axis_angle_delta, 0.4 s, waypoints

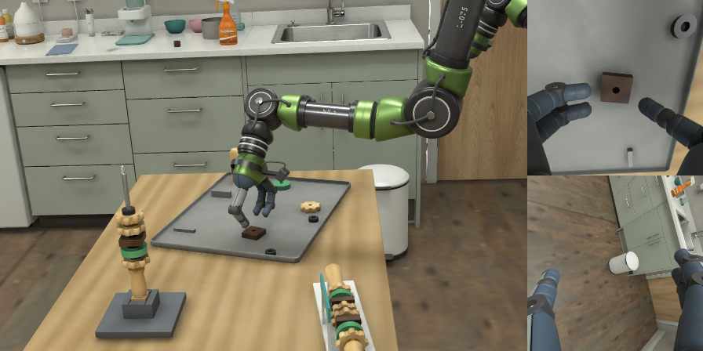R 496 -231 240, 83 -12 -54, 38 -58 72, 126, tips 0 -75 146, 12 74 147, -12 74 147. L 427 508 37, 0 0 -100, -32 95 0, 47, tips 0 33 130, 12 -32 130, -12 -32 131. Base. Camera -695 1393 675, 72 -59 -35, -65 -76 -6

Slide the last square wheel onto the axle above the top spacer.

right position: 0.0 0.0 0.0; thumb: 0.0 0.0 0.0; index: 0.0 0.0 0.0; middle: 0.0 0.0 0.0
left position: 0.0 0.1 -1.9; rotation: -0.08 0.10 -0.99 0.5; thumb: 0.0 0.0 0.0; index: 0.0 0.0 0.0; middle: 0.0 -0.1 -0.1
base: 0.0 0.0 0.0
